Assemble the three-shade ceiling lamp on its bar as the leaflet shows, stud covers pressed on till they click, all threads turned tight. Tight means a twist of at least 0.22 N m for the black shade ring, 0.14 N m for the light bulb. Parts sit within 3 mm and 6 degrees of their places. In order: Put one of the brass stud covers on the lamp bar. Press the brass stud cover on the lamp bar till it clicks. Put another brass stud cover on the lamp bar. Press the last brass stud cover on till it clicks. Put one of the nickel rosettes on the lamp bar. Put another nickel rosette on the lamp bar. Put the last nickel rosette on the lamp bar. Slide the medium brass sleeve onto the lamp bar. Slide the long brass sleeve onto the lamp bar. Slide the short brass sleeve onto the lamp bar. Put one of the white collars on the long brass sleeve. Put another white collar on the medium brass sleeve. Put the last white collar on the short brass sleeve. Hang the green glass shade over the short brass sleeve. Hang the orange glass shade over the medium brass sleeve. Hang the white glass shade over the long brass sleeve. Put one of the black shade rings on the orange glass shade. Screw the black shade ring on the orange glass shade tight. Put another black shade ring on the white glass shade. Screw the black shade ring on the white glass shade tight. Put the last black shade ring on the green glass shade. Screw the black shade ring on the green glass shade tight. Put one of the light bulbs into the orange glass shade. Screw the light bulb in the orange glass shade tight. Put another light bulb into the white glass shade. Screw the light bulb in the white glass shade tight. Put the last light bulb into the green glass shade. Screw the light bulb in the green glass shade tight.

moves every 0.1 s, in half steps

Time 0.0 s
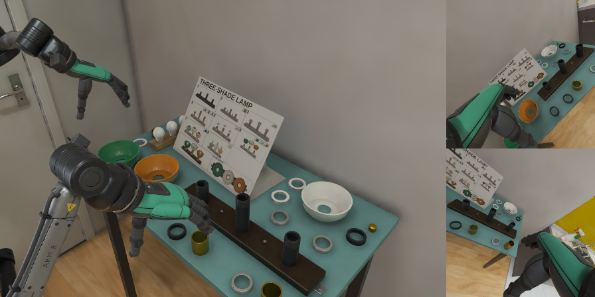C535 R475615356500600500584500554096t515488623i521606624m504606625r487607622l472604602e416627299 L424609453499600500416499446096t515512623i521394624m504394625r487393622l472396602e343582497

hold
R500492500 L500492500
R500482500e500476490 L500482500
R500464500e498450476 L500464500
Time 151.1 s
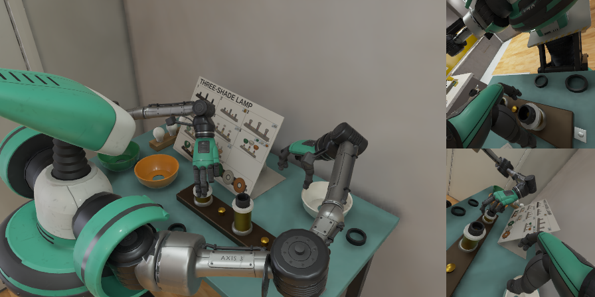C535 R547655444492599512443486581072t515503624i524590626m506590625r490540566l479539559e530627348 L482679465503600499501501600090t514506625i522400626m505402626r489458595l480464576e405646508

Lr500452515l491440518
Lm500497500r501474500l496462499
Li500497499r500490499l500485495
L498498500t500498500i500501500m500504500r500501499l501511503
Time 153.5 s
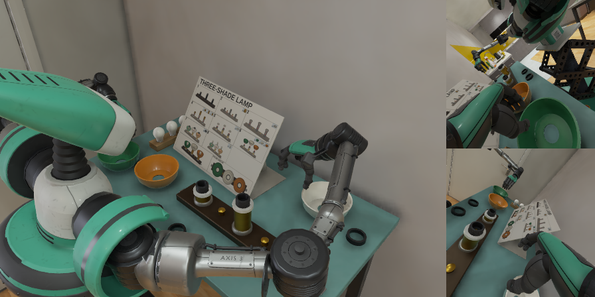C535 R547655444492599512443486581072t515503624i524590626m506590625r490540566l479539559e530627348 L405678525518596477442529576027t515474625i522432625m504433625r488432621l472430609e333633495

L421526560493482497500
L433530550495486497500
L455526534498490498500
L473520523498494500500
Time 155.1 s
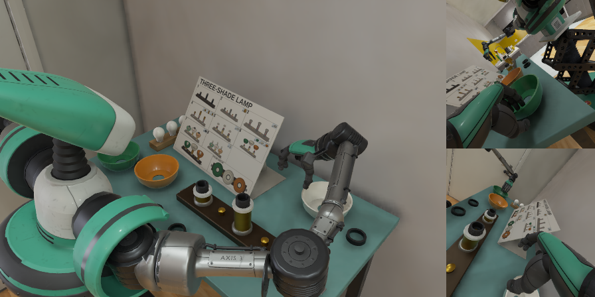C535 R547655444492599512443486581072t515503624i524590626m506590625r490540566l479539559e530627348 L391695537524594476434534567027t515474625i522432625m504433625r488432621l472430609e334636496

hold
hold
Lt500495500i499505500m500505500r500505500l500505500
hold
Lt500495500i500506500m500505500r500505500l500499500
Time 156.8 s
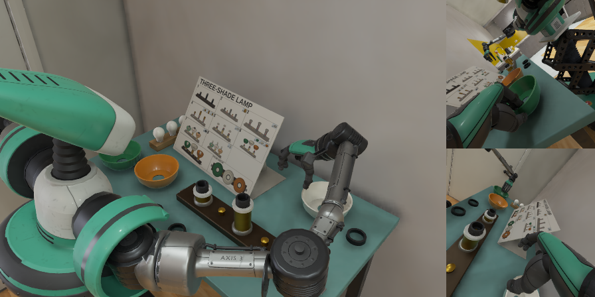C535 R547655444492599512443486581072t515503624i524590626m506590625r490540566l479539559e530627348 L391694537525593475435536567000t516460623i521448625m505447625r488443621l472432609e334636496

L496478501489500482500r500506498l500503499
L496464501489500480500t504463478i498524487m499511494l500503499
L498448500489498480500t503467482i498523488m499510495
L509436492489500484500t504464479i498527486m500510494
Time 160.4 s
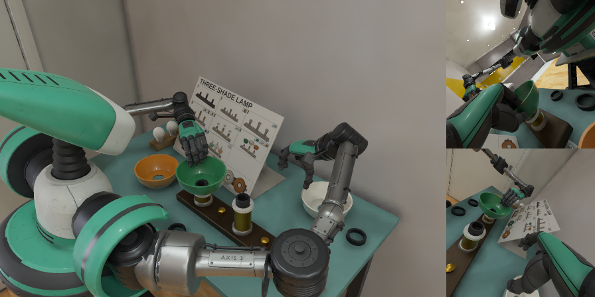C535 R547655444492599512443486581072t515503624i524590626m506590625r490540566l479539559e530627348 L474672480518585450480553582000t516459623i521446626m503448624r488446621l472438609e383650511

L500524500m501509495l500503499
L500520498
L498510498
hold
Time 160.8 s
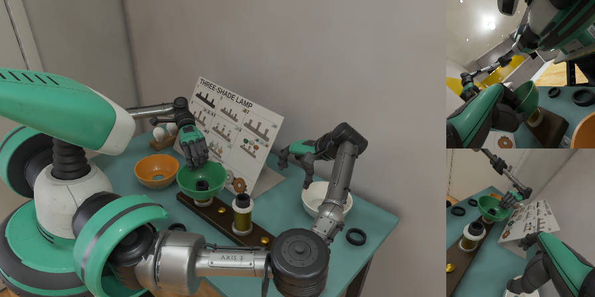C535 R547656444492599512443486581072t515503624i524590626m506590625r490540566l479539559e530627348 L474677480518585450480553582000t516459623i521446626m503448624r488446621l472438609e383652510

L500498500
L500498500
Lt499466481r500502500
Lt498482492i499515493m501505497r500501500l500501500
Lt501500500i500501500m500501500r500500499l500501500
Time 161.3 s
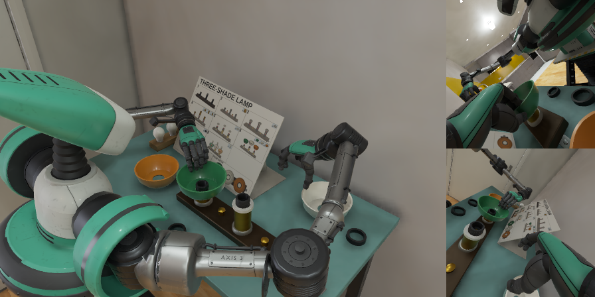C535 R547655444492599512443486581072t515503624i524590626m506590625r490540566l479539559e530627348 L474677480518585450480553582000t516460623i521446626m503448624r487446621l472438609e383652510

Lt500501500i500499500m500499500r500499499l500499500
L500496500500500500500t500501500i499498500m500498500r500498500l500498500
L500496500t499501499i500498499m500497499r500497500l499497500
L500496500t499501500i500498500m500497500r500497500l499497500
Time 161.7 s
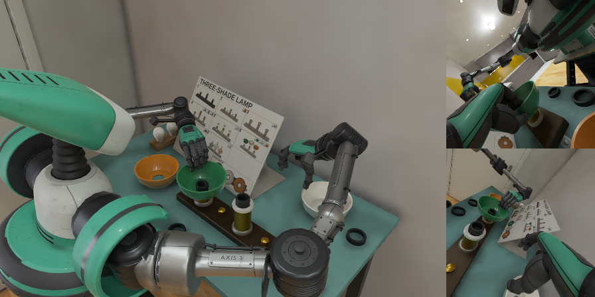C535 R547655444492599512443486581072t515503624i524590626m506590625r490540566l479539559e530627348 L474676480518585450480553582004t516463624i521444625m503445624r487443621l472436609e383652510

Lt499508500i500491500m500491501r500491501l500492500
Lt499514500i500489500m500488501r500489501l500490500
Lt499511501l500493500
Lt499505501l500498500
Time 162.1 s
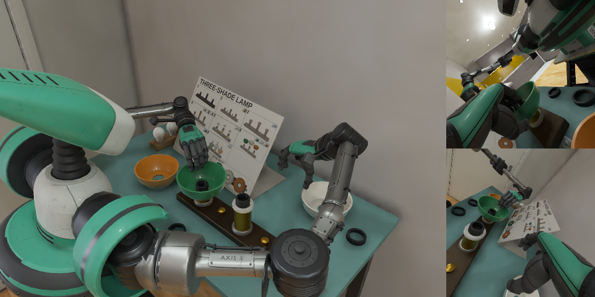C535 R547655444492599512443486581072t515503624i524590626m506590625r490540566l479539559e530627348 L474676480518585450480553582027t515475624i521433625m503434625r487432621l472427609e383652510

Lm501498500l500502500
R505494495500504500500 L500494500l500503500
R514486486500508500500 L498488500t500499500
R531472468500516500500 L498474502
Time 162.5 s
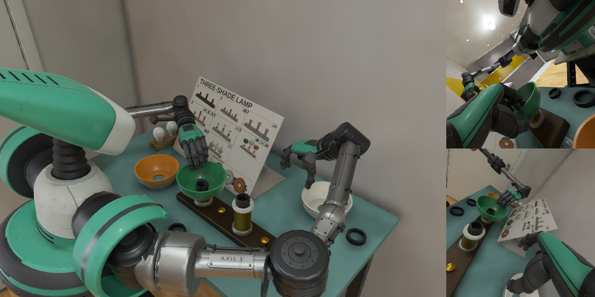C535 R549654442492599512446486583072t515503624i524590626m506590625r490540566l479539559e530627347 L474675481518585450480553582027t515475625i521432625m504433625r487432621l472429609e383652510

R548460449500524500500 L497460505e499480504
R562450435500532500500 L489452510e495476507
R571448427500536500500 L479456520502500502500e487476506
R576452422500538500500 L465470534505500503500
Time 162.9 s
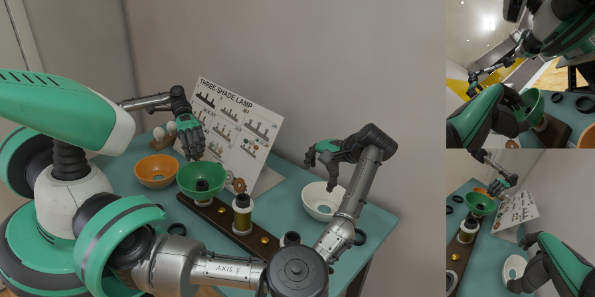C535 R562644429495599514467485593072t515503624i524590626m506590625r490540566l479539559e528626339 L471666484518585451480552583027t515474625i521432625m504433625r487432621l472429609e381648511

R578456422500538500500 L453486546507500503500
R576464422500538500500 L438510557509502505500
R573470425500538500500 L428526567511502506500
R563478437500532500500 L423536572511502506500e455490495
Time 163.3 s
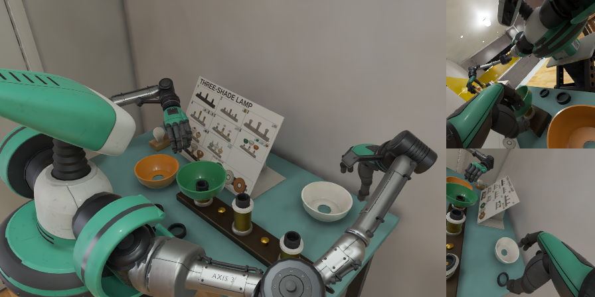C535 R577637413498599515493484599072t515503624i524590626m506590625r490540566l479539559e526625333 L458669496515589456479546586027t515474625i521432625m504433625r487432621l472429609e374646511

R547486454500524498500 L423538574511500506500
R526492473500514498500 L423538572511500506500
R510498488 L424542569512500508500
L435540561509502507500
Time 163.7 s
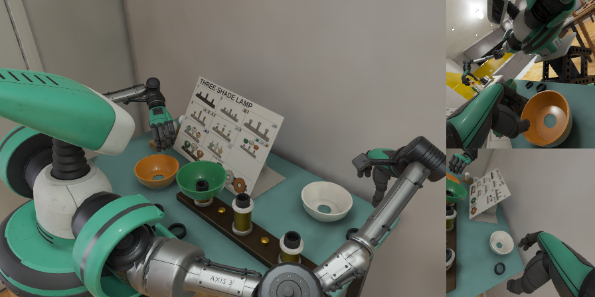C535 R582636408500599516501484599072t515503624i524590626m506590625r490540566l479539559e525625331 L443677511511592463477539589027t515474625i521432625m504433625r487432621l472429609e365645510

L449538549507502505500
L465532534507502503500
L479524518505500503500
L489514508
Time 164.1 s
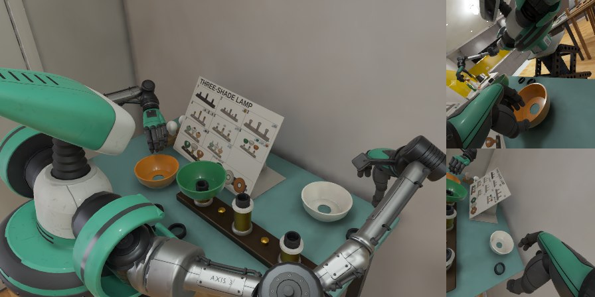C535 R582636408500599515501485599072t515503624i524590626m506590625r490540566l479539559e525625331 L436683517509594466477535591027t515474625i521432625m504433625r487432621l472429609e363646509

L496506503
hold
hold
L502508500
L504518497
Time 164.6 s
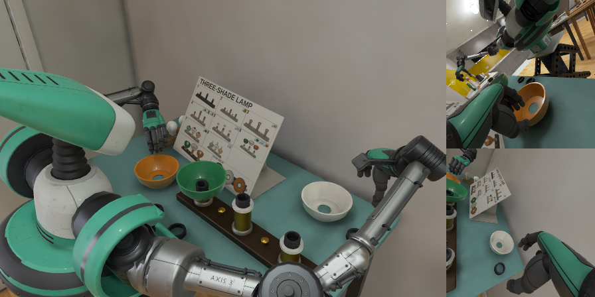C535 R582636408500599515501485599072t515503624i524590626m506590625r490540566l479539559e525625331 L436684517509594466477535591027t515474625i521432625m504433625r487432621l472429609e363646509

L504530497e504504501
L503538495502500502500e504502501
L504538497
L502532498
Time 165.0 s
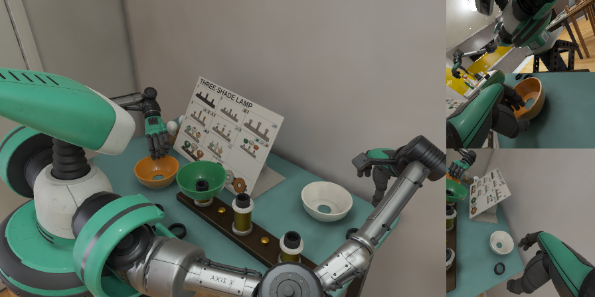C535 R582636409500599515501485599072t515503624i524590626m506590625r490540566l479539559e525625331 L437691517508594467476534591027t515474625i521432625m504433625r487432621l472429609e364647509

L500524498
L500516498
hold
L500502500
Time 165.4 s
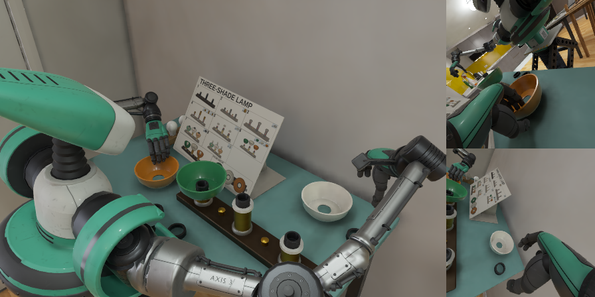C535 R582636409500599515501485599072t515503624i524590626m506590625r490540566l479539559e525625331 L437695517508594467476534591027t515474625i521432625m504433625r487432621l472429609e364648509

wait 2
Lt500494500i500505500m500504501r500505500l500505500
hold
Lt500494500i500505500m500505500r500505500l500500501
Lt500494500i500506500m500506500r500505500l500498500
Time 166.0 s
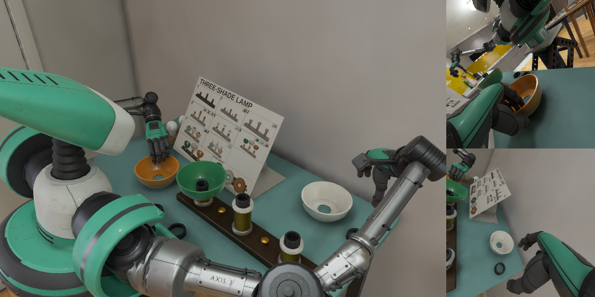C535 R582636408500599515501485599072t515503624i524590626m506590625r490540566l479539559e525625331 L437695517508594467476534591017t515469625i521437626m504436626r487437621l472432609e364648509

Lt500495500i500505500m500506500r500505500
Lt500495500i500506500m500506500r500505500
Lt500495500i500506500m500506500r500505500
Lt500495500i500506500m500506500r500500499
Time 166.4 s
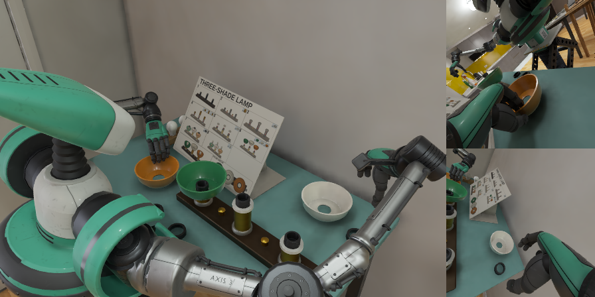C535 R582636408500599515501485599072t515503624i524590626m506590625r490540566l479539559e525625331 L437695517508594467476534591005t515464625i521444626m504444626r487441622l472430609e364648509

Lt500499499i500506499m500506499r500499499
Lt502483493i499508496m500503497r501503499l500501500
Lt504468484i499514492m500507495r501504499l500502500
Lt504465482i499515492
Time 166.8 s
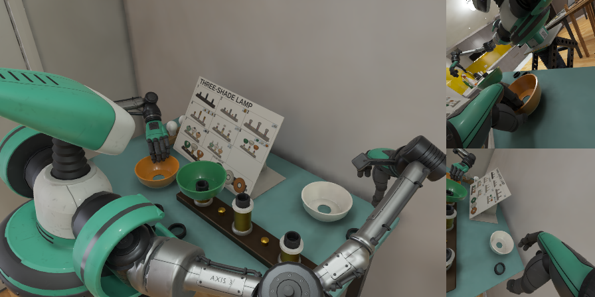C535 R582636409500599515501485599072t515503624i524590626m506590625r490540566l479539559e525625331 L437695517508594467476534591000t515460624i521448625m504447625r488441622l472431609e364648509

L500496500498500498500t504469485m501508496r500505498l500502500
L500494500493500497500t504467482i495518491m501509495l500502500
L498486502489500494500t501471486i492513494m501506497r500504499
L498478502482500491500t502469484i493515492r500504498l500502500
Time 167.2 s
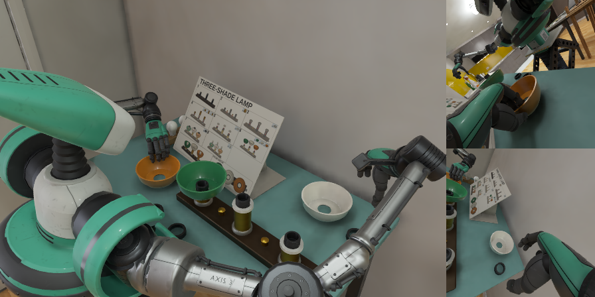C535 R582636408500599515501485599072t515503624i524590626m506590625r490540566l479539559e525625331 L437694517510593464477538590000t516459624i523447625m504447625r487442621l473433609e364648509

L498466502480498489500t503467482i497520490m501508495r501505498l500502500
L498452502480498489500t504469484m500509495
L504436497484498490500t503469483i497522489l500502500
L512422488489500494500t504466480i499525487m500510494l500502500
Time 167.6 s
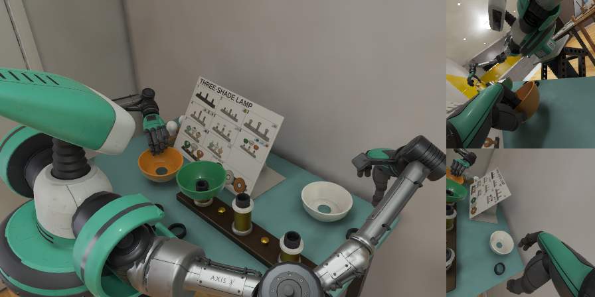C535 R582636409500599515501485599072t515503624i524590626m506590625r490540566l479539559e525625331 L437687517517587453479549584000t516458623i520445625m504447625r488443621l473434609e365648509

L524414474493498497500t505464478l500502500
L534410462i498526486m501511494r500504498l500502500e499478504
L546416450498496498500l500502500e503476506
L555424442500496498500e507478505
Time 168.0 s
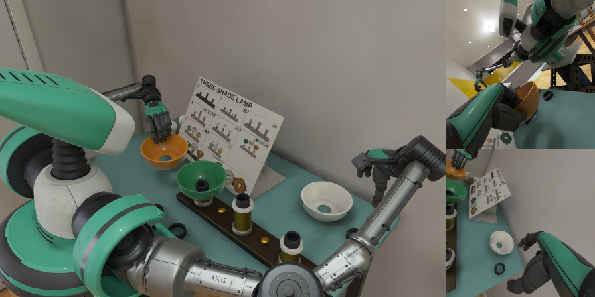C535 R582636408500599515501485599072t515503624i524590626m506590625r490540566l479539559e525625331 L444668509519585451479552582000t516458623i521445625m502447624r488444621l473436609e364644510

L562438435498494500500
L569452428498494498500t504465479l500502499
L574466423498494498500
L578478418498494498500
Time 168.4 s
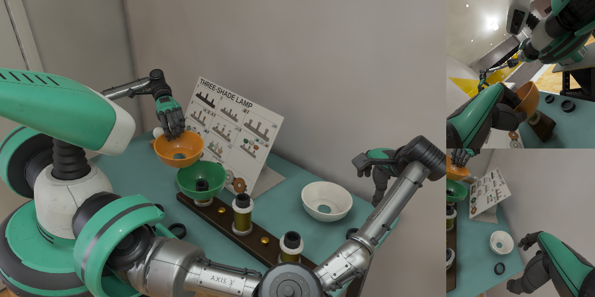C535 R582636409500599515501485599072t515503624i524590626m506590625r490540566l479539559e525625331 L457658495520585452476552582000t516458623i521445625m502448624r488444620l473437609e369643511

L580486418498492498500e539502506
Re498494498 L581490416500492498500e545498505
L581490416500492498500e551500504
L581488416497492496500e557504501
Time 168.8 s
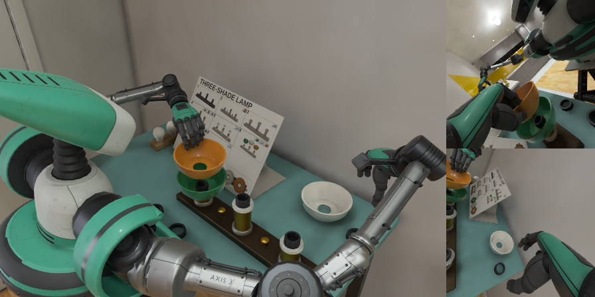C535 R582636409500599515501485599072t515503624i524590626m506590625r490540566l479539559e525624331 L474655478522585453471552581000t516458623i521445625m502448624r488444620l473437609e379643512

L579490416497492496500e561504498
L581490416500492498500e566500495
L582492418500492498500t503465480l500501500e572498492
L582492418499492496500e573496488
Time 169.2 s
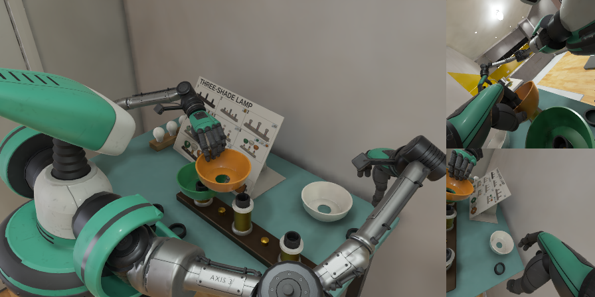C535 R582636409500599515501485599072t515503624i524590626m506590625r490540566l479539559e525624331 L490654461524585454468552579000t516458623i521445625m502448624r488444620l473437609e393643511

L582494418497492496500e574494484
L581496416498492498500e578492479
L581502416500492498500e581496472
L581506416499492496500e578496469
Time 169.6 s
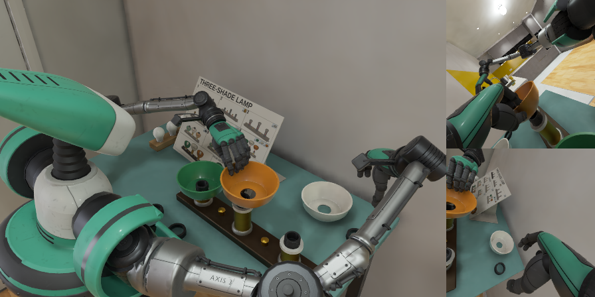C535 R582636408500599515501485599072t515503624i524590626m506590625r490540566l479539559e525625331 L506654444526585455464552577000t516458623i521445625m502448624r488444620l473437609e409641507

L580512418499492496500e577496463
L578520418500492498500e576498457
L575520425e569500454
L566520432499494496500t502466480i498527485e562504455
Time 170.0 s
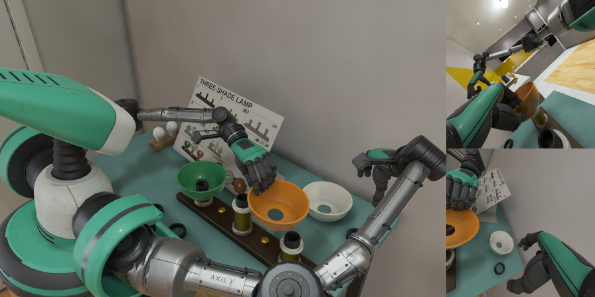C535 R582636408500599515501485599072t515503624i524590626m506590625r490540566l479539559e525624330 L522657427528585456461552576000t516458623i521445625m502448624r488444620l473437609e424640498

L552518449499494496500e544506462
L535512464e530504473
R498498500 L519506481e516502485
L509502492
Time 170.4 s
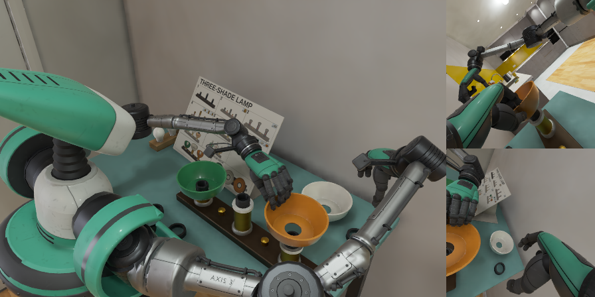C535 R582636408500599515501485599072t515503624i524590626m506590625r490540566l479539559e525624330 L529660419529585457460552575000t516458623i521445625m502448624r488444620l473437609e432640492

hold
L500498502498498498500
L498498500
hold
